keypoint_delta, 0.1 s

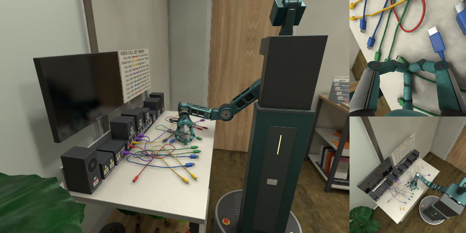R 53 528 990, 1 82 -58, -2 58 82, 6, tips 0 -10 137, 11 6 137, -10 6 137. Base. Camera 535, 0 35 94, 100 1 0

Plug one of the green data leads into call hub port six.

R500501498501504505501497495t500502498i496498497m504498497 B500500500
